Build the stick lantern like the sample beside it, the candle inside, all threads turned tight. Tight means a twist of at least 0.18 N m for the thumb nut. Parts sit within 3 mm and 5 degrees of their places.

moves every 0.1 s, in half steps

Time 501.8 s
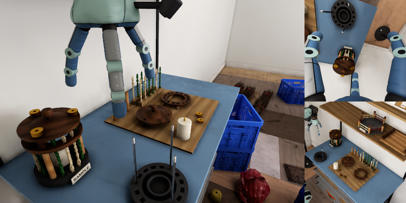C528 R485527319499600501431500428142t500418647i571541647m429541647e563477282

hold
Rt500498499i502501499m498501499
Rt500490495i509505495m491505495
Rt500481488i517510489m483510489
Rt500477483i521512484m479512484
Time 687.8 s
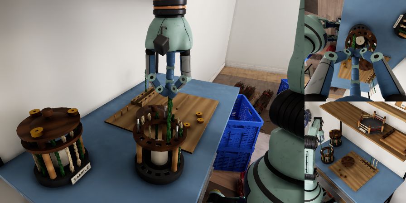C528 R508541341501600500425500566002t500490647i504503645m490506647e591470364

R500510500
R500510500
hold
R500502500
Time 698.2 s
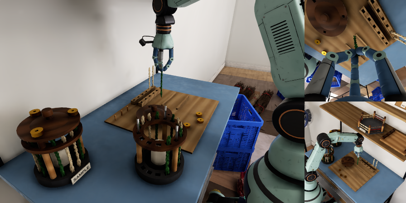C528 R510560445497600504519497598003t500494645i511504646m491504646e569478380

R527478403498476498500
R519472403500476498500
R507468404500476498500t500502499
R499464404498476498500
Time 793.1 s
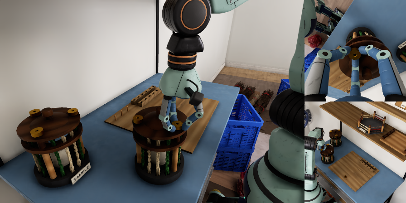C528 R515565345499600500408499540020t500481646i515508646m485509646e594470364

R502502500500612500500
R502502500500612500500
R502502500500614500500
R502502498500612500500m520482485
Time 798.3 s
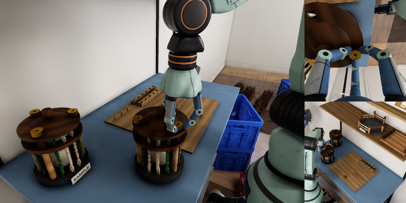C528 R516565345499600500537500407020t500483646i516508646m484510646e594470364

R498500500500618500500
R498498500500618500500
R498498500500618500500
R498500500500616500500
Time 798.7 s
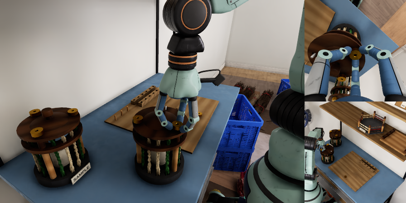C528 R516565345499600500451500413020t500483646i516508646m484510646e594470364

R498500500500618500500
R498498500500618500500
R498498500500616500500
R498500500500618500500
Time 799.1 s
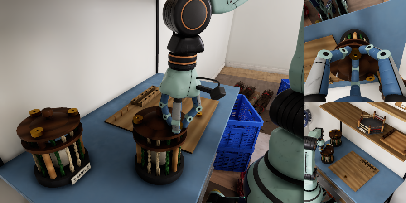C528 R516565345499600500402499482020t500482646i516508646m484510646e594470364

R498500502500618500500
R498498502500620500500
R500498502500620500500i474488484m524483484
R500500502500616500500
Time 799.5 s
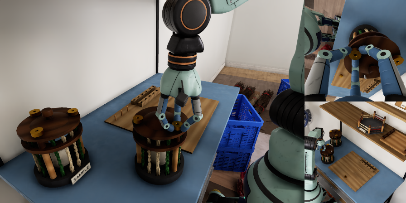C528 R516565345499600500424499566020t500482646i516508646m484509646e594470364

R500500502500616500500
R500498502500620500500
R500498502500618500500
R500500502500618500500
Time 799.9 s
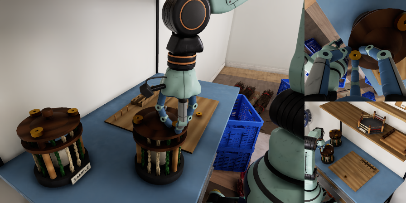C528 R515565345499600500503500600020t500482646i516509646m484509646e594470364

R502500502500618500500
R502498500500618500500t500515493i480491489m519487489
R502500500500620500500t500505498i492498497m507495497
R502500500500612500500t500499500i500502500m499500500
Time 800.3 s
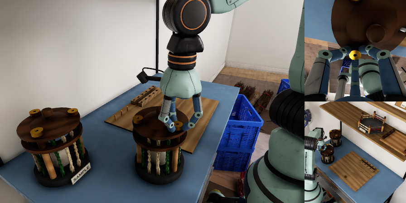C528 R515565345499600500579501561022t500481646i517508646m483509647e594470364

R500500500500570500500t500497500i502502500m497501500
R500500500t500496500i503503500m496502500
hold
R500500500500500500500t500499500
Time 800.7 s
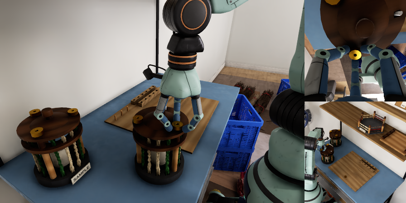C528 R516565345499600500590501544030t500477646i520511647m479511647e594470364

R500500500500492500500t500499500i502501500
R500494500500450500500t500499500i501501500
R500486500500406500500t500498500i501501500m499501500
R500488500500388500500
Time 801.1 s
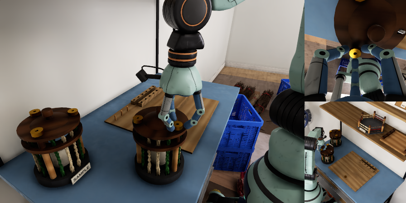C528 R515563345499600500560501580033t500476646i521512647m479512647e595470364

R500494500500384500500
R500498500500382500500
R500500500500380500500
R500500500500384500500
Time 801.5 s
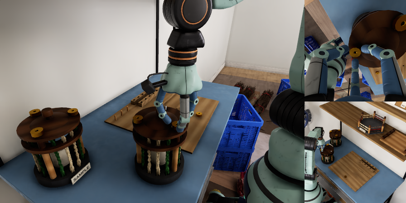C528 R516563345499600500476500597033t500475646i521512646m478513647e595470364

R500500500500382500500
R500500500500382500500
R500500500500382500500
R500500500500380500500
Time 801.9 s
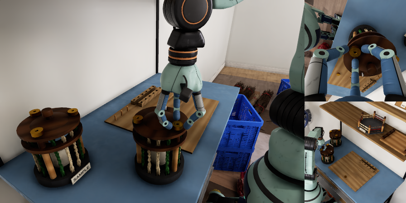C528 R516563345499600500409499542034t500475646i521512646m478513647e595470364

R500500500500384500500
R500500500500384500500
R500500500500382500500
R500500500500384500500
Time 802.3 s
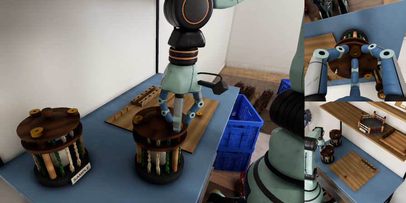C528 R516563345499600500410499456033t500475646i521512646m479512646e595470364

R498502500500384500500
R500500500500382500500
R500500500500384500500
R500500500500382500500
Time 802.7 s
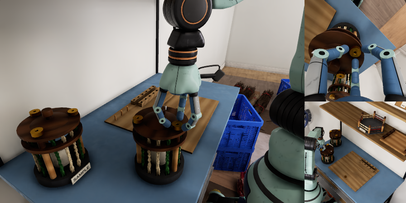C528 R516563345499600500476499403033t500475646i521512646m478512647e595470364

R500500500502382500500
R500500500502380500500
R500500500500382500500
R500502500500382500500
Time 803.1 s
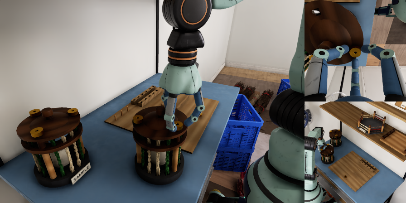C528 R516563345499600500561500421033t500475646i521512646m478512647e595470364

R500506500500382500500t500505500i496498500m505497500
R500510500500382500500t500510500m509495500
R500512500500394500500t500504500i496498500m505497500
R500508500500432500500t500502500i496498500m501500500
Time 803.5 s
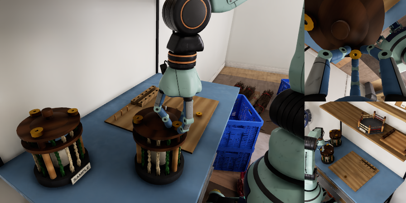C528 R515565345499600500600501490025t500480647i518510647m482510647e594470364

R500504500500476500500t500507497i491495496m510495495
Rt500516492i482489489m520489488
Rt500519490i479487486m524487485
R502500500500508500500t500515493i484490491m520490489
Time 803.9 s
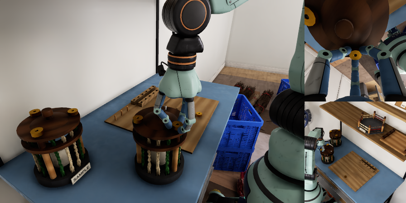C528 R515565345499600500600501494021t500482646i516509646m484509646e594470364

R502500500500550500500i484491491
R500500500500594500500m519489489
R500500500500614500500t500516492i480491489m520486487
R502500500500618500500t500518491i477490487m522484485
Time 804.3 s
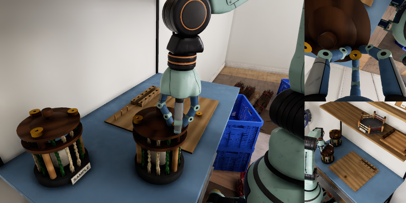C528 R515565345499600500573501432021t500482646i517508646m485510646e594470364

R500500500500616500500t500520489i475489484m524483483
R500500500500616500500
R500500498500620500500
R500498498500618500500i475490485
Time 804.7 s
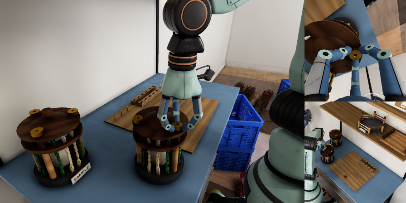C528 R516565345499600500494500400020t500482646i516508645m484509646e594470364

R500498500500618500500
R500500500500618500500
R498500500500616500500
R498498500500618500500
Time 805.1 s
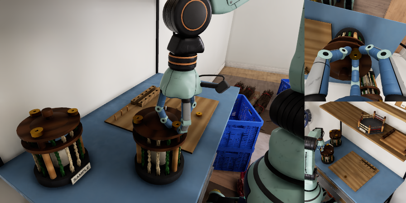C528 R516565345499600500419500442020t500482646i516508646m484510646e594470364

R498498500500620500500
R498500500500618500500
R498500500500618500500i475490485m524482483
R498498500500618502500
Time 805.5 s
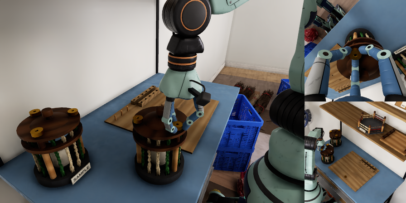C528 R516565345500600500404500527020t500482646i516508645m484509646e594470364

R500498502500620502500
R500500502500616500500
R500500502500616500500
R500498502500618500500
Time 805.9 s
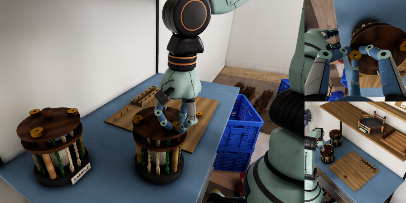C528 R516565345499600500460499592020t500482646i516508645m484509646e594470364

R500498502500620500500
R500500502500618500500
R502500502500616500500
R502498502500618500500t500515492i481493490m519486488
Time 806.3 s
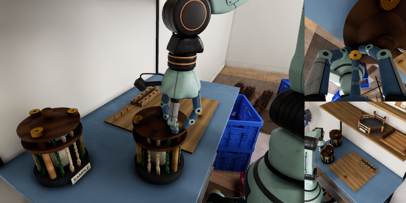C528 R515565345499600500546500589020t500482646i517507646m484509646e594470364

R500500502500620500500t500505498i492499497m506494497
R502500500500610500500t500499500i500501500m499500500
R502500500500568500500t500497500i503502500m498502500
Rt500497500i503502500m496502500
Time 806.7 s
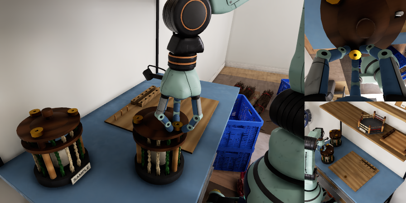C528 R516565345499600500590501544026t500479646i519509646m482510647e594470364

R500500500m497501500
R500500500500500500500
R500498500500492500500t500498500i501502500m498501500
R500492500500450500500i501502500
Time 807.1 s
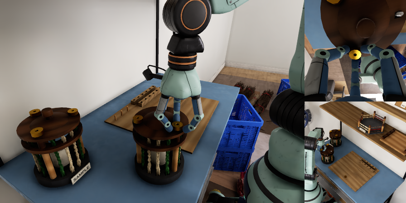C528 R516565345499600500586501550031t500477646i520511646m479512647e594470364

R500488500500406500500t500498500m499501500
R500490500500388500500
R500494500500384500500
R500496500500380500500i501501500
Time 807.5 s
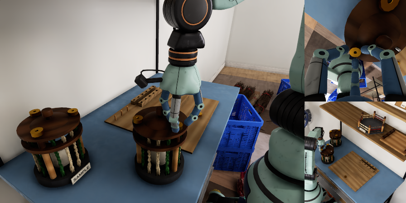C528 R516563345499600500519500598032t500475646i519512646m479512647e595470364

R498500500500382500500i503500501
R498502500500384500500
R500500500500384500500
R502500500500382500500
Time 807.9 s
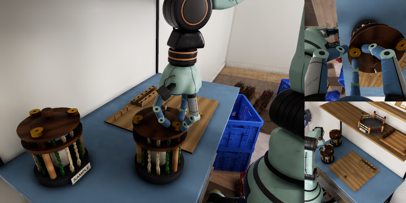C528 R516563345499600500437499578034t500475646i522512647m479512647e595470364

R500500500500384500500
R500500500500380500500
R500500500500382500500
R500500500500382498500
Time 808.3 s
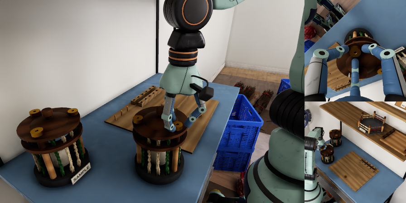C528 R516563345499600500400499499034t500475646i522512647m479512647e595470364

R500500500500382498500
R498500500500384500500
R498500500500384500500
R500500500500384500500
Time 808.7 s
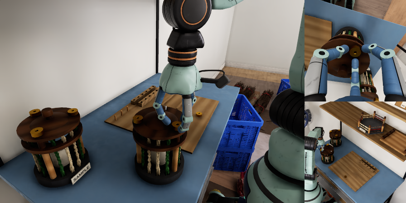C528 R515563345499600500437500422034t500475646i522512647m479512647e595470364

R500500500500384500500
R500500500500382500500
R500500500500382500500
R500500500500384500500
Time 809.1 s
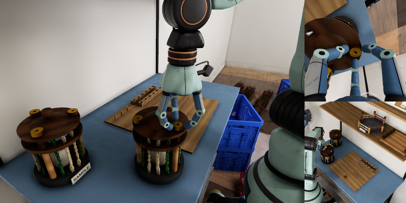C528 R515563345499600500521500402034t500475646i522512647m479512647e595470364

R500500500500382500500
R500502500500382500500
R500506500500384500500t500505500i495497500m504498500
R500510500500384500500t500510500i491495500
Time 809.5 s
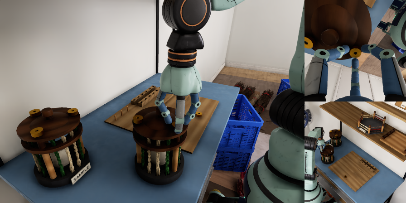C528 R515564345499600500589501455029t500478646i520511647m480511647e594470364

R502512500500392500500t500504500i495498500m504498500
R500508500500434500500t500499500i500500499m504498500
R500504498500478500500t500502499i498499499m501500500
Rt500511496i488493495m510494495
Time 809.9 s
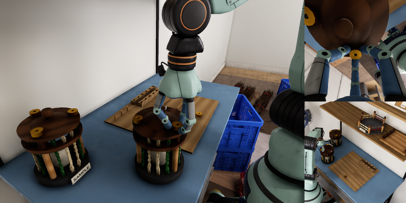C528 R516565345500600500600501495024t500480647i517510647m483510647e594470364

Rt500517493i480488490m517490490
R500500500500508500500t500517492i479487488m518490489
R502500500500548500500m518490489
R502500500500594500500m519490489
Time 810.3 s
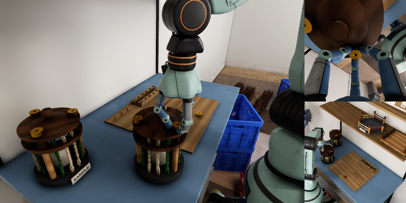C528 R515565345499600500595501470021t500482646i516509647m484509646e594470364

R500500500500616500500t500517492i479487487
R502500500500618500500t500518490i476485484m521489487
R502500500500618500500t500520489i473484482m523487485
R502500500498618500500t500521489i473483481
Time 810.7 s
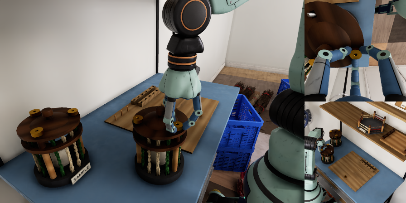C528 R515565345499600500537501407020t500482646i516509647m484509646e594470364

R502500500498618500500
R502500500500618500500m524487484
R500500498500620498500
R500500498500618500500
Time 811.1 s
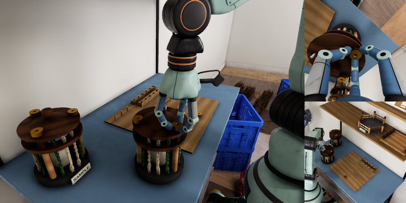C528 R516565345500600500451500413020t500482646i516509646m484508645e594470364

R500500500500618500500
R500500500500618500500
R500500500500616500500i474483482m525488485
R500500500500616500500
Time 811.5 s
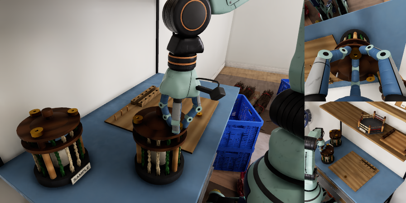C528 R516565345499600501401499483021t500482646i517508646m485510646e594470364

R500500500500620500500
R498500500498616500500
R498500500500616500500
R498500500500616500500i473485482m523486484
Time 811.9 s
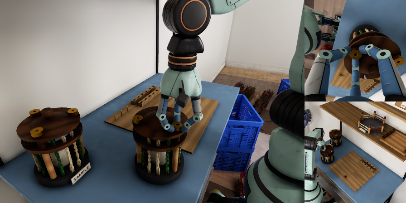C528 R516565345500600500425500566021t500482646i517508646m485510646e594470364

R498500500500618500500
R498500500500618500500
R498500500500616500500
R498500500502618500500
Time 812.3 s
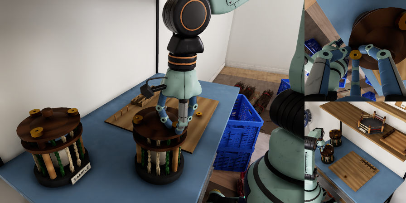C528 R516565345499600500503500600020t500482646i517507646m485510646e594470364

R500500502502618500500
R500500502500618500500t500516492i478490488m517488489
R500500502500618500500t500505498i492499497m505494497
R500500500500608500500t500498500i500504500m498498500
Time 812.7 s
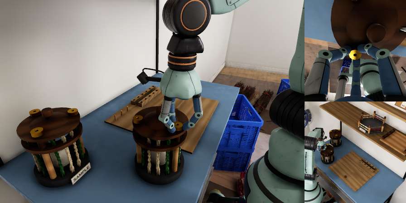C528 R516565345499600500580501561022t500481646i518504646m485512646e594470364

R500500500500568500500t500497500i502505501m496500500
R500500500500524500500t500495500i504505501m495500500
hold
Rt500498500
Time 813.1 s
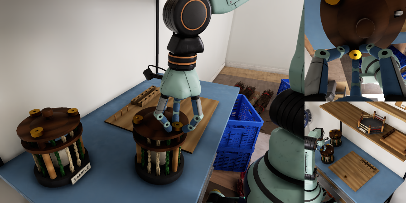C528 R515565345499600500590501544030t500476647i520508646m481512646e594470364

R500500500500492500500i503504501
R500494500500450500500
R500488500500406500500
R500490500500388500500
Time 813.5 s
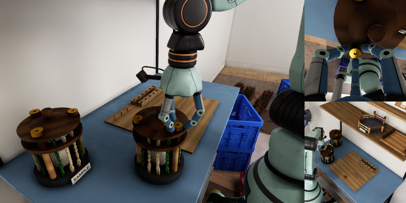C528 R515564345499600500560501580032t500476646i522511647m480512646e594470364

R500494500500382500500t500499500i500501500m499500500
R500498500500384500500
R498500500500382500500m499500500
R500500500500384500500
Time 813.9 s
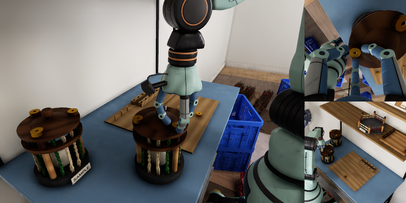C528 R515563345499600500476500597033t500475646i522512647m479512646e595470364

R502500500500380500500m499500500
R500500500500382500500
R500500500500382500500i500501500
R500500500500384500500
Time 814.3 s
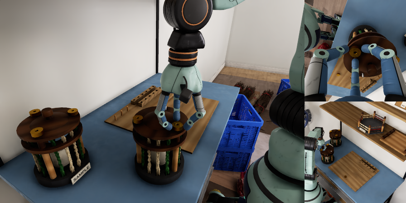C528 R516563345499600500409499542034t500475646i522512647m479512646e595470364

R500500500500382500500
R500500500500384500500
R500500500500382500500
R498500500500384500500
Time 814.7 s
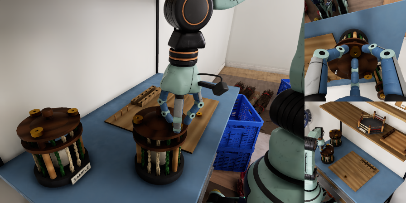C528 R516563345499600500410499457033t500475646i522513647m479511646e595470364

R498500500502384500500m499502501
R500500500502382500500
R502500500500380500500
R500500500500380500500
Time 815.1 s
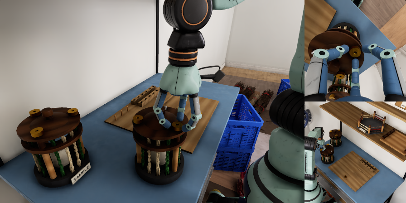C528 R516563345499600500477500403034t500475646i522513647m478513647e595470364

R500500500500380500500
R500500500500384500500
R500502500500384500500
R500504500500382500500
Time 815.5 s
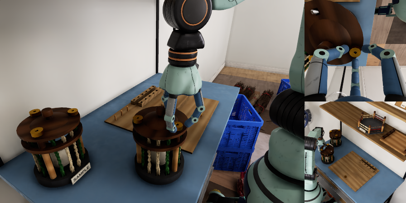C528 R516563345499600500561500421034t500475646i522513647m478513647e595470364

R500506500500382500500t500506500i495497500m505497500
R500508500500382500500t500510500
R500512500500392500500t500505500i495497500m505497500
R500508500500432500500t500499500i495497500m505497500
